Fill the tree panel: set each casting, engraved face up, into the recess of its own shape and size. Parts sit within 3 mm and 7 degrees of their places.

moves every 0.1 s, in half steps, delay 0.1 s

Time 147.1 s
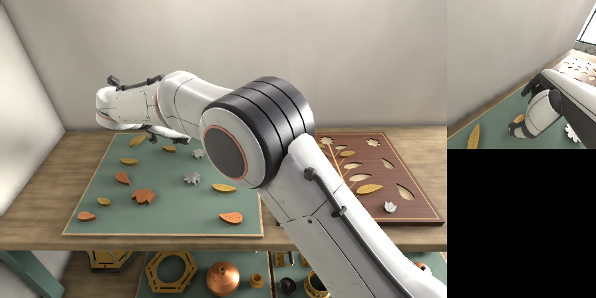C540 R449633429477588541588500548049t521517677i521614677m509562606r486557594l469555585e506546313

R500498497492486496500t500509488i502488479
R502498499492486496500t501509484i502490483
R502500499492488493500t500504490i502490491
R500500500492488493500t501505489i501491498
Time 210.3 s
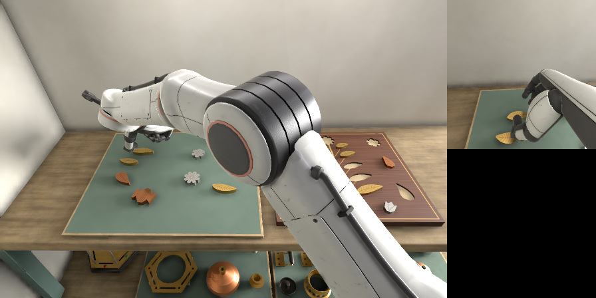C540 R427636426464591519546500589030t522529661i523599657m509562606r486557594l470555585e507545312

R500502497497490492500t502507494i501496499
R500502497497490492500t499497502
R499502498497488492500t499497503i500495499m500500498r500501498l500501498
R499500498495488491500t500500499i500499500m500500499r500501500l500501499
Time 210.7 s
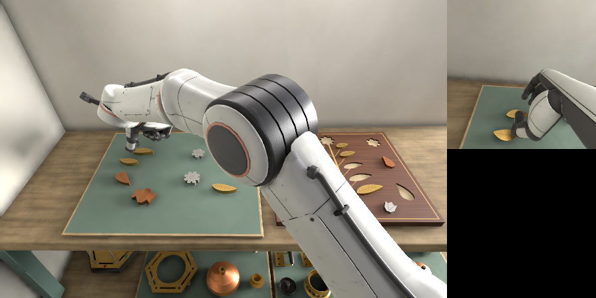C540 R427637426469594514538499592023t523534657i525594656m509562606r486557594l470555585e506547313

R499500498495488491500m500500501r500500501
R499502498497488492500m500500501l501500501
R499502498498488491500t501502499
R498504497498488491500t500505499i500497499m500500498r500500498l501500499
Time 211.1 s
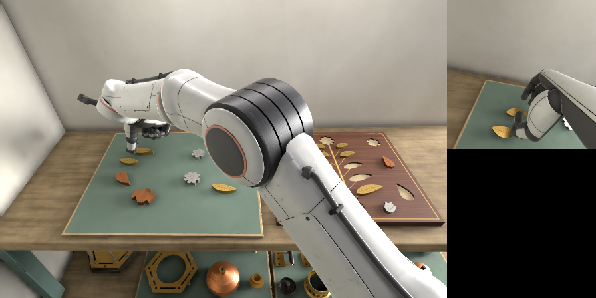C540 R426638425474596508530500595021t524536655i525593656m509562605r486557594l470556585e506549315

R498502497497486490500t501503500i499500500m499500500r500500499l501500500
R498502497497486490500t500502500i500499500m499500500
R498502497498488491500i500502501m500500501r500500501l500500501
R499504496498488491500
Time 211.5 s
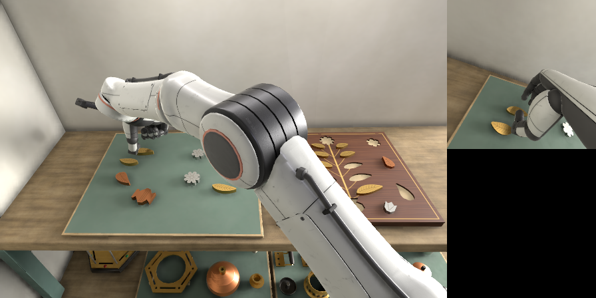C540 R426639425482598504520500598017t524539654i524593656m508562605r486557593l470556584e505551316

R499502498498488491500
R499502498498488491500
R498504497500486490500
R498504497500486490500
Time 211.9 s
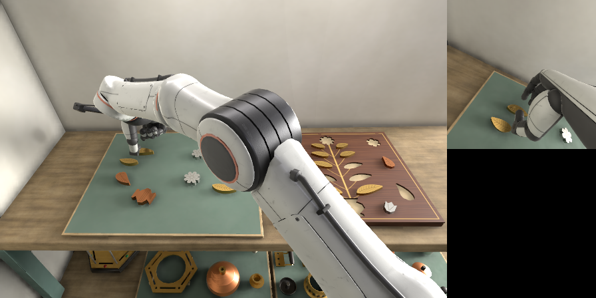C540 R426640425489599501511500599017t524539654i524594657m509562605r486557594l470556585e504553317

R498504497500488490500
R499502498500490493500
R499502496500492493500
R500502497501494494500
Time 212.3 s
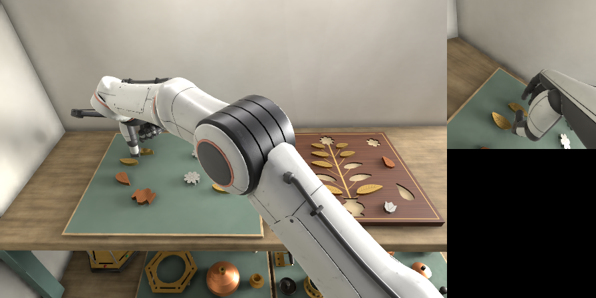C540 R425642424496600500502500600017t524539654i524594657m509562605r486557594l470556585e502556318

R500502497500496497500
R502502499500496497500
hold
hold
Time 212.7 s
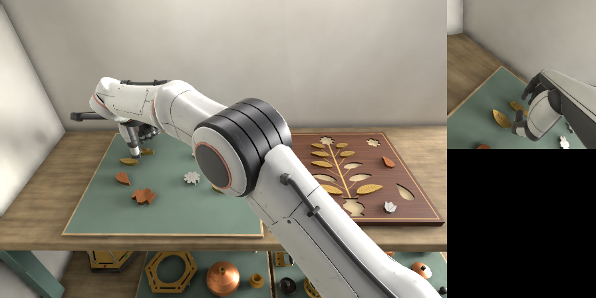C540 R425643424499600500498500600017t524539654i524594657m509562605r486557594l470556585e502557318

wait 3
R500508497t500505501i500495500
R500518497
R500516497t500504500i500494499
R500504497500500503500t501502500i501494500
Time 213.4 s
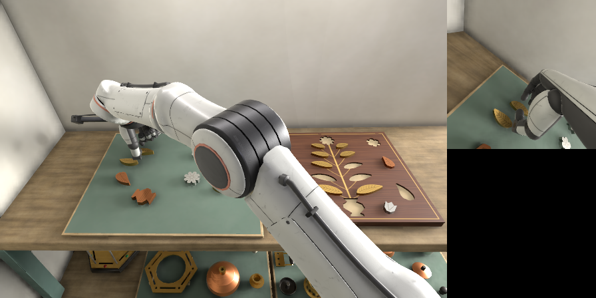C540 R425646424499600500498500600011t524544655i525590657m509562605r486557594l470556585e501558318

Rt500502500
Ri501495500
Rt500503500i500499500
Rt500499499i500499499
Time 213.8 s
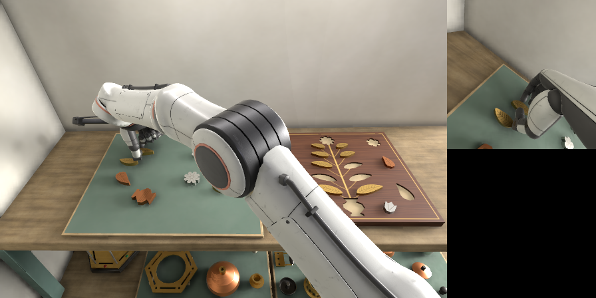C540 R425646424498600500498500600006t524546655i526585657m509562605r486557594l470556585e502557318

Rt501503498i501495498m500500499r500500498l500500498
R502496499t501507496i501491496m500500495r500500496l501500496
R502492499t501510496i501489495r500500496
R502484499m500500495r500500496l501501496
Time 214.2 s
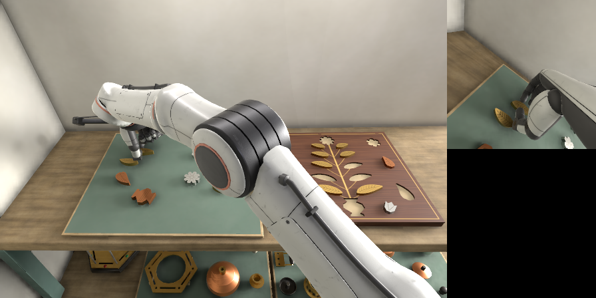C540 R425646424498600500498500600006t524545655i525584657m509562602r486557591l470556582e502557318

R502474499t501512495i502489495m500500496r500500496l501501496
R502468499m500500496r500500496
R502476499m500500496r500501496l500501497
Rm500500496r500501496l500501497
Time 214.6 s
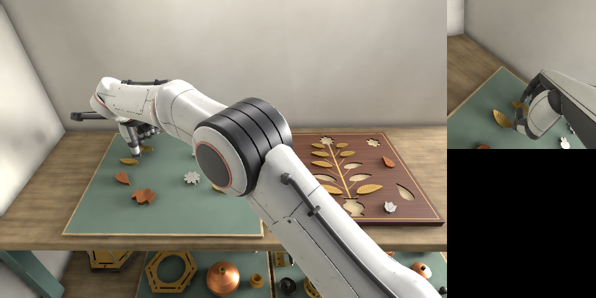C540 R425641424498600500498500600006t524545655i525584657m509562596r486557586l470557578e502556318

Rm500500496r500501496l500501497
Rm500500496r499501496l500501497
R503494498
R520490503500498500500m500502498r499502498l500501498
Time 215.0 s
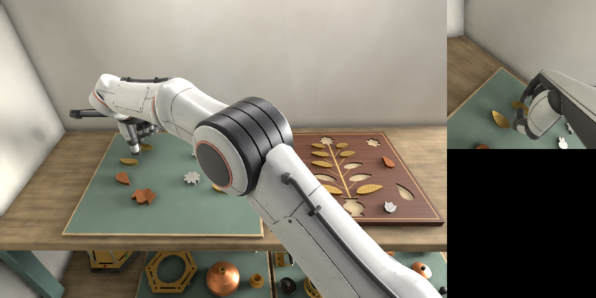C540 R425641424498600500498500600006t524545655i525584657m509562591r486558581l469558574e502556318

R543486510500496500500
R578484516500492500500
R604484521500490500500m500501499r500502499
R624484520498490501500
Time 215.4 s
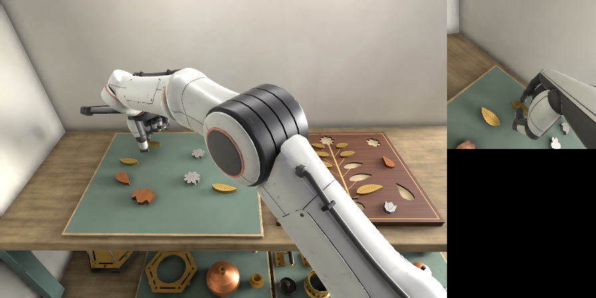C540 R437639427499600500494500600007t524545655i525584657m509564590r485560580l469559572e511546317

R629488514498488501500
R632488507500490500500
R635488502500492500500
R630488496498492501500
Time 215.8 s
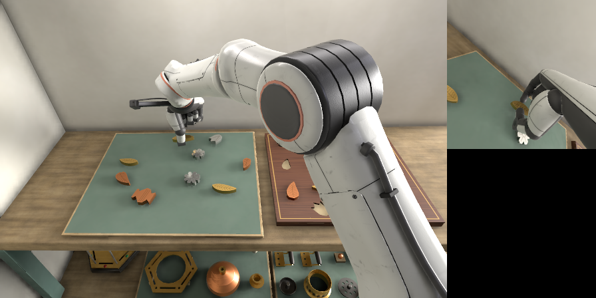C540 R465637430498600500486500599007t524545655i525584657m509564589r486561579l469559572e527534314

R632490492498492501500
R632492484499492498500
R628492480499492498500
R625494475497494500500
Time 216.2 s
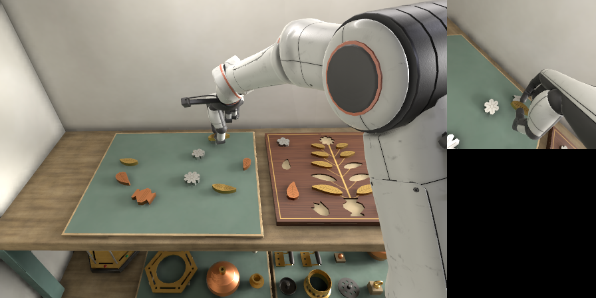C540 R494635428498600500479500598007t524545655i525584657m509564589r486561579l469559572e540525308

R620494473497496500500
R611496470497496500500
R611498467499494498500
R613498463500494500500
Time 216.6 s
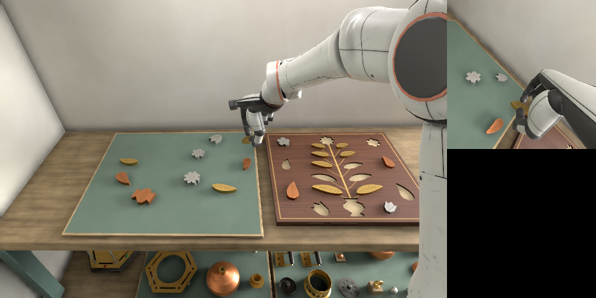C540 R520635422497600499476500597007t524545655i525584657m509564589r486561579l469559572e550520301

R615498459
R619500454497496500500
R621502450
R623504446499496498500
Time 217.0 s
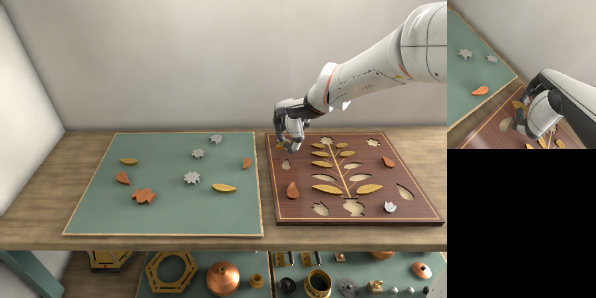C540 R545635413497600500473500596007t524545655i525584657m509564589r486561579l469559572e558517294

R616504444499496498500
R609506444
R601506448497498500500
R585508453
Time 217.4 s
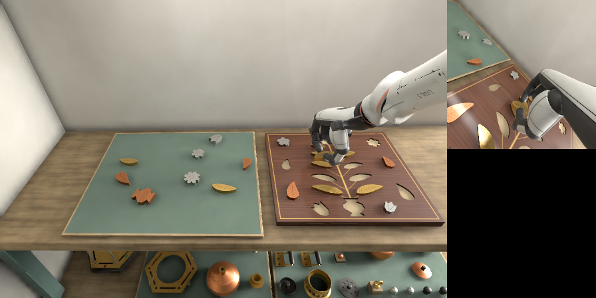C540 R570637401497600500471499596007t524545655i525584657m509564589r486561579l469559572e564515288

R572508460
R557510466
R543510474499498498500
R529512482
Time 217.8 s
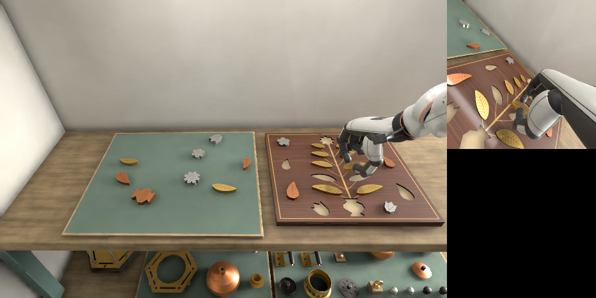C540 R585639392497600500471500596007t524545655i525584657m509564589r486561579l469559572e567515286

R517510489
R508506494
hold
hold
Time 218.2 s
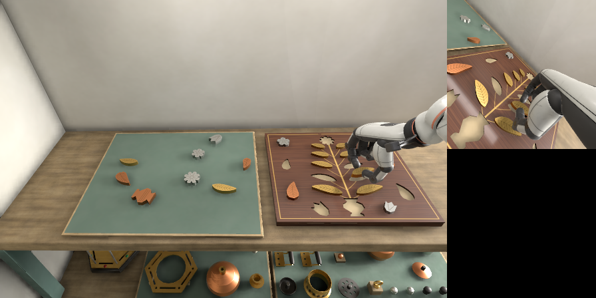C540 R589641391497600499470500595007t524545655i525584657m509564589r486561579l469559572e568516287

R499498498
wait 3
R499498498
hold
R499500498
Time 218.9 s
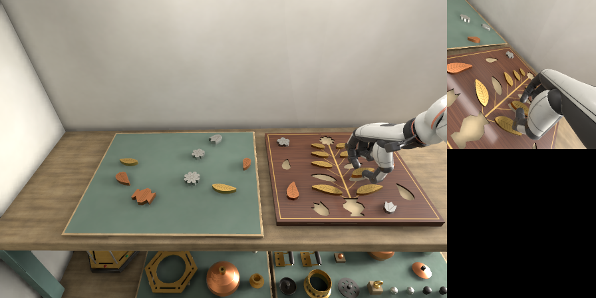C540 R588641391498600499470500595007t524545655i525584657m509564589r486561579l469559572e568516287

hold
R499498498
hold
R499498498
R500506497
R500514497498500501500
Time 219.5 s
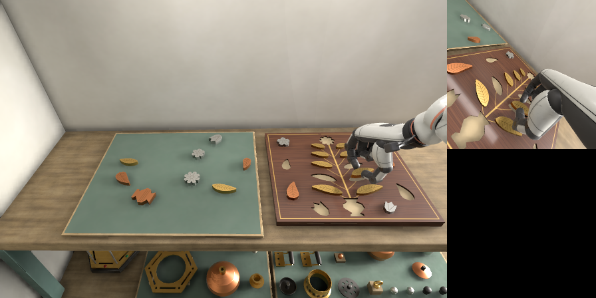C540 R588641391498600499470500595007t524545655i525584657m509564589r486561579l469559572e568516287

R502516499
R500510500
R499504498
R500502497
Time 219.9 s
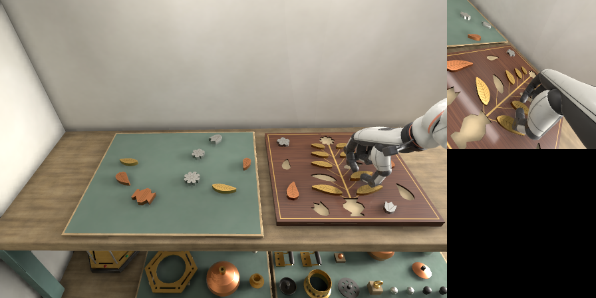C540 R588645391497600498470501595007t524545655i525584657m509564589r486561579l469559572e569517289

hold
hold
hold
R499500498t500506497i501494497
Rt501500500i500499500
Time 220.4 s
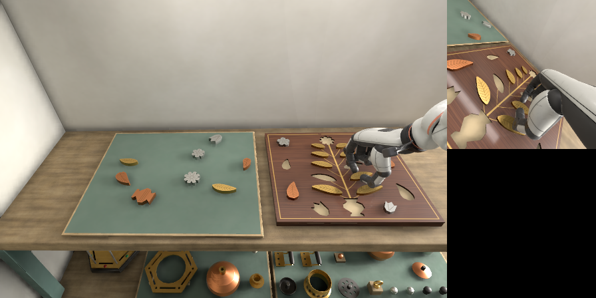C540 R588645390497600498470501595007t524545655i525584657m509564589r486561579l469559572e569517289

Rt500499500i500501500
Rt500498500i500502500
R502492499t500497500i500503500
R497482500t500496500i499506500m500499503r500499502l500499502
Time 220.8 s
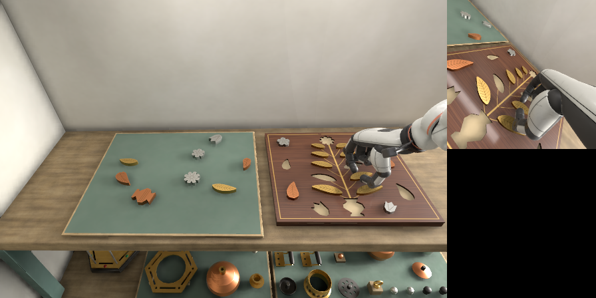C540 R588645390497600498470501595010t524543655i525585657m509564589r486561579l469559572e569517289

R485478507t500495500i499508500m500499508
R465482514t500498500m500499508r500497508l501497507
R429486532500502500500m500500509r500498506l501498505
R397488546m500499507l502497505
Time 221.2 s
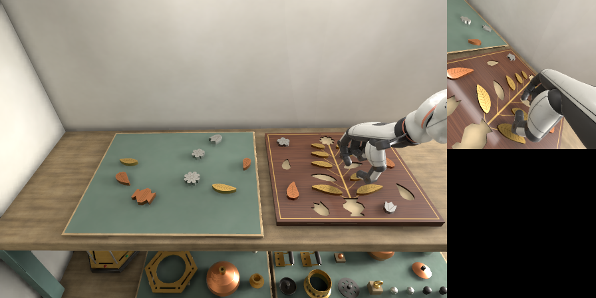C540 R580641394497600498471501596017t524540655i524593657m509563598r486558586l469556578e566516288

R378488551501502502500m500499507r500500503l501498504
R374488549501504502500
R377488544501504502500r500500503l501500503
R375488544502504503500r500500503
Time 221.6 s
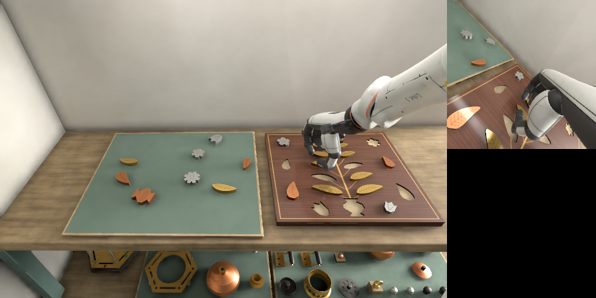C540 R554639405497600498473501596016t524540655i524594657m509562605r486558590l470554582e559517292

R372490540502506503500r500500503l500501502
R375492538501506504500r500500503
R377490534501506504500r500499502l500501501
R387494527502506503500
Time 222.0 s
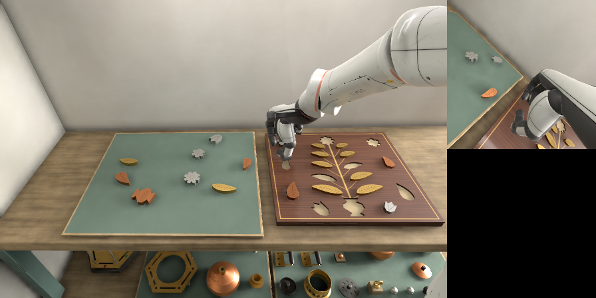C540 R526638414495600497477502597016t524540655i524594657m509562605r486557594l470555584e552519298

R397494521502506503500
R398494518501506504500
R398496515501508504500
R393498515501508504500
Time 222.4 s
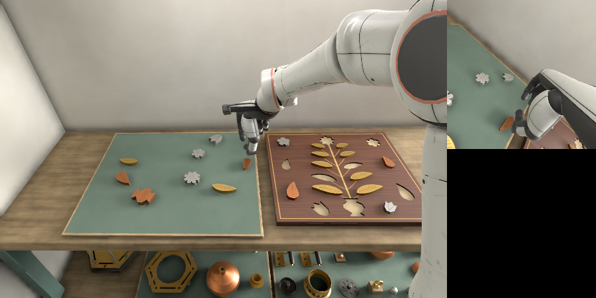C540 R503637419492600497482501598016t524540655i524594657m509562605r486557594l470555584e544522303

R386500512501510504500
R378500508502512506500
R370500502502512506500
R372502498502512506500
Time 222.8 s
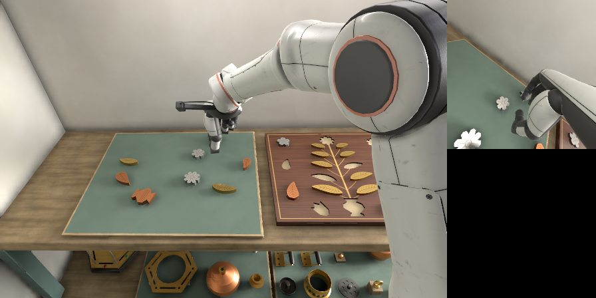C540 R476637421489599498490501600016t524540655i524594657m509562605r486557594l470555584e533527308

R371502493502514506500
R373504489503516508500
R373504482502516509500
R378506476502516509500
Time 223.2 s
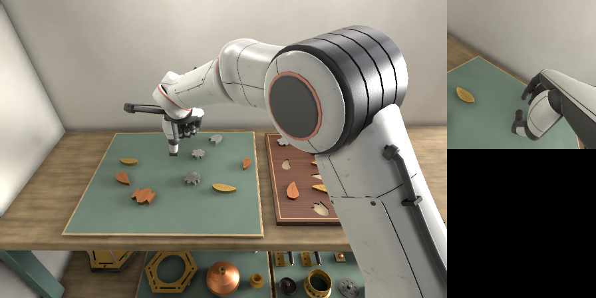C540 R447639420484599499502501600016t524540655i524594657m509562605r486557594l470556584e519535311

R384506473503516508500
R400506471502514506500
R416508473502512506500
R433508476502510506500
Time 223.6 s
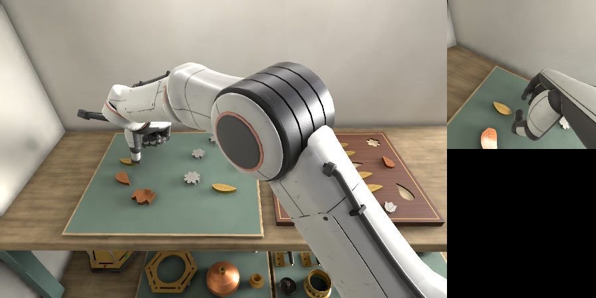C540 R424641414480598503513500599016t524540655i524594657m509562605r486557594l470556584e507544311

R455510481501508504500
R472510486
R488506494501502502500
R499498498
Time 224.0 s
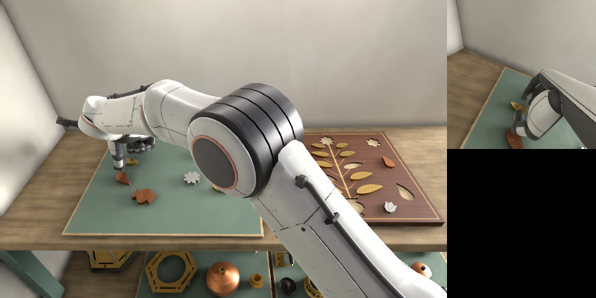C540 R417643412479598504517500598016t524540655i524594657m509562605r486557594l470556584e502548310

hold
hold
hold
R502498499
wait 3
R503508498t500505500i500494500
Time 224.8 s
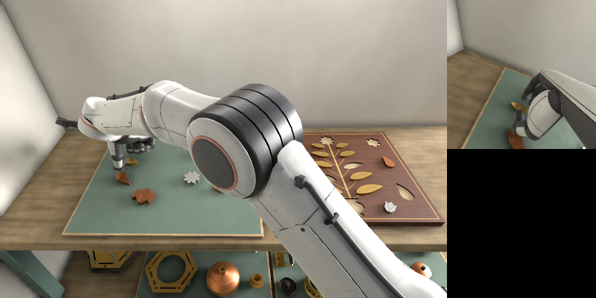C540 R417643412478598504517500598016t524540655i524594657m509562605r486557594l470556584e502547310

R503518498
R502516499i501494500
Rt500502500i501494500
Ri501494500
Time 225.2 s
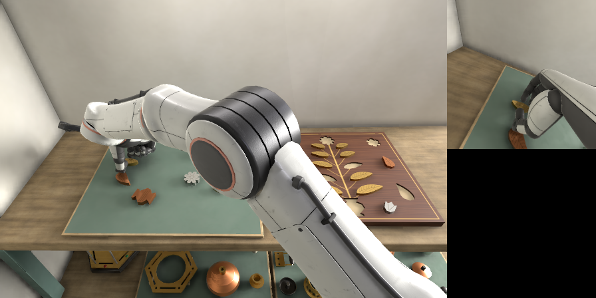C540 R417646412478598504517500598008t524545655i525587657m509562605r486557594l470556584e502548311

Rt500502500i501494500
Rt500503499i501494499
Rt500500499i500498499
Rt500504498i500495497m500500499r500500498l500500499
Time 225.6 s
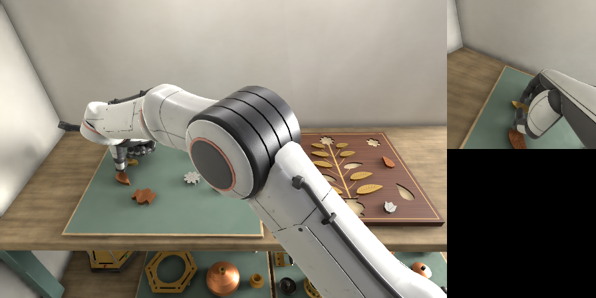C540 R417646412478598504517500598005t524545655i526582658m509562605r486557594l470556584e502548311

Rt501508496i501492495m500500495r500500496l501500496
Rt501511495i502490494r500500496l501501496
Rm500500495r500500496l501501496
R502492499t501512495i502489494m500500496r500500496l501501496
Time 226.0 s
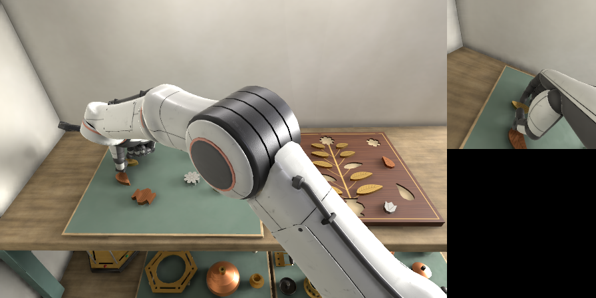C540 R417646412478598504517500598005t524545655i526582657m509562600r486557589l470556580e502548311

R502484499m500500496r500500496
R502474499m500500496r500501496l500501497
R502470499i502489495m500500496r500501496l500501497
R502478499m500500496r499501496l500501497
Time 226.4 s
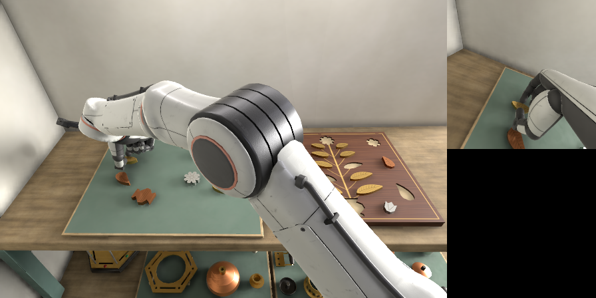C540 R417642412478598504517500598005t524545655i525582657m509562594r486557584l470558576e503547310

R502488499m500500496r499501497l500501497
hold
Ri502489494m500501497r500502498l500501498
R506496498
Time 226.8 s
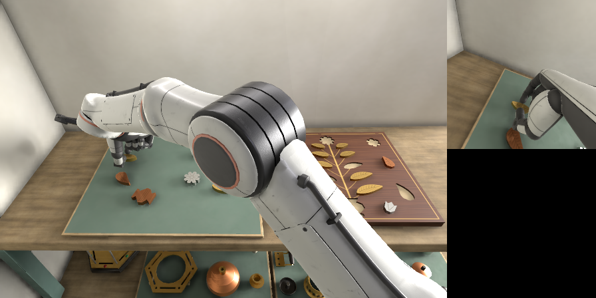C540 R417641412478598504517500598006t524545655i525582658m509563590r486558581l469559573e503547310

R525492496500510500500
R552486495500524500500m500501500r499502499
R588484493500540500500
R614484491500550500500
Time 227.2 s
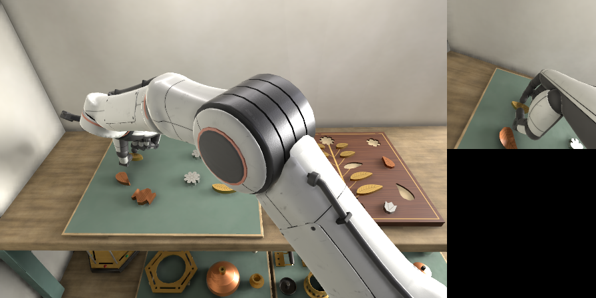C540 R428639411479597508534500594006t524545655i525582658m509564589r485561580l469559572e506542308

R628486490500556500500
R628488490499558498500
R628490490498560497500
R628490490498558497500
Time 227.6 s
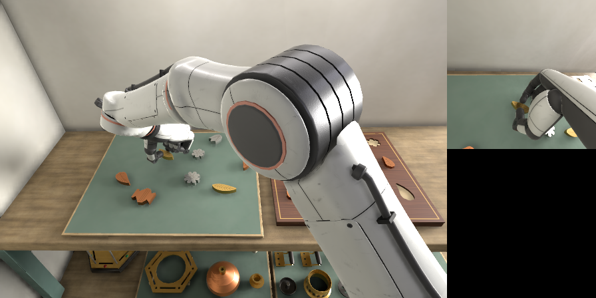C540 R455637410482597516570501572006t524545655i525582658m509564589r485561580l469559572e514534305

R630492488498558497500
R628492490498560497500
R627492491499560496500
R627494491499558496500
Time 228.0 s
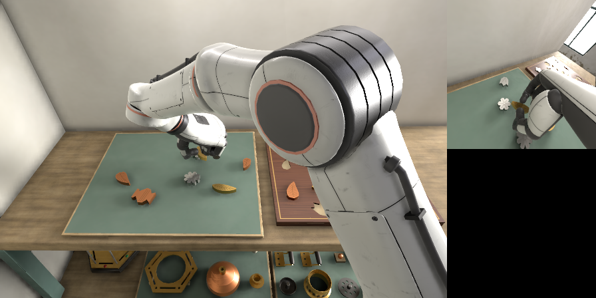C540 R483635408490597521594502535006t524545655i525582658m509564589r485561580l469559572e520531305

R627496491499558498500
R627498491499558498500
R628498492499560498500
R625498492499558498500
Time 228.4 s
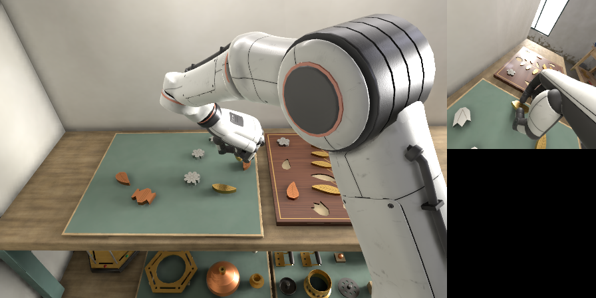C540 R510635406499597524600503493006t524545655i525582658m509564589r485561580l469559572e527530309

R628500492498560497500
R627502491498560497500
R626504494499558498500
R626504494500558500500
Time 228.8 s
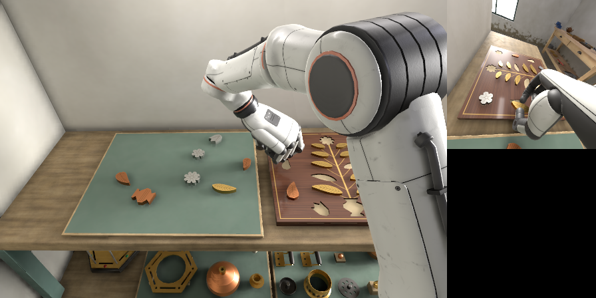C540 R538635405509597521587503451006t524545655i525582658m509564589r485561580l469559572e535532315

R628504492499558498500
R626504494499558498500
R616506494499554498500
R609508494499550498500
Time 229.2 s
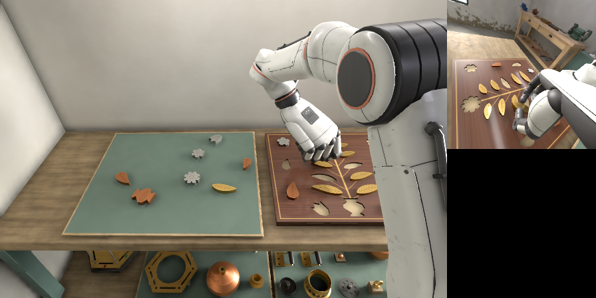C540 R565637403517597515559502419006t524545655i525582658m509564589r485561580l469559572e546536323

R595508495502544499500
R578508496502536499500
R565508496499528498500
R548510496499520498500
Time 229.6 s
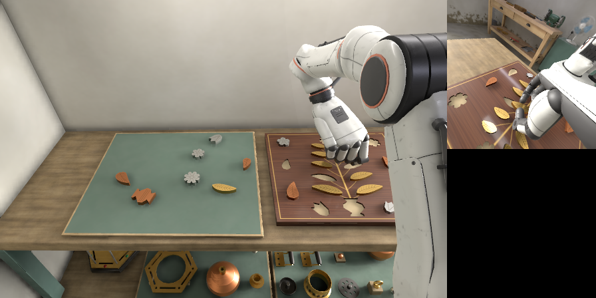C540 R584639402520598509534502406006t524545655i525582658m509564589r485561580l469559572e555541329

R533510497502514499500
R519510498502508499500
R509504498
hold
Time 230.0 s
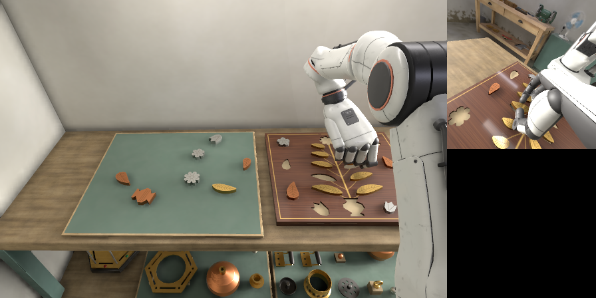C540 R589641402521597508527502404006t524545655i525582658m509564589r485561580l469559572e558544331

hold
R500498497
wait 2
R500506497499502498500
R500512497
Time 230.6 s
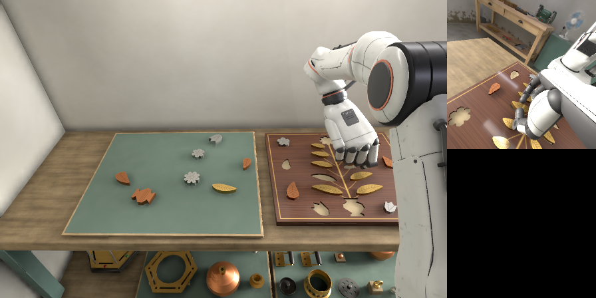C540 R589641402522597508527502404006t524545655i525582658m509564589r485561580l469559572e558544331

R502514499499502498500
R502510499
R502506499
R500502497
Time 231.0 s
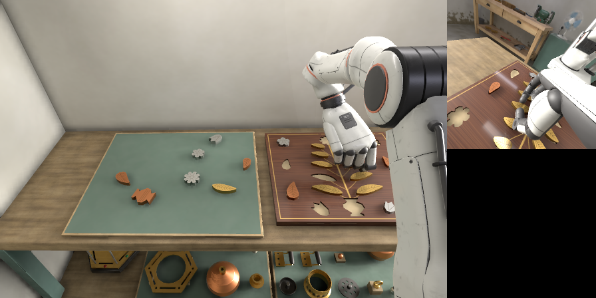C540 R589644402523597507525501403006t524545655i525582658m509564589r485561580l469559572e558545332

hold
hold
hold
R502502499t501506498i501494497
Rt500501500i500499500
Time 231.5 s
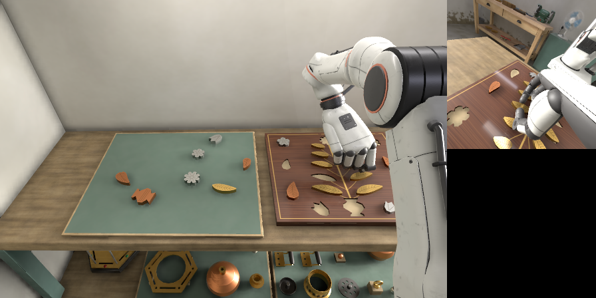C540 R589645402523597507526501403006t524545655i525582657m509564589r485561580l469559572e558545332

Rt500499500i500501500
R502500499t500498500i500502500
R500490497t500497500i500503500
R499480498t500497500i499504500
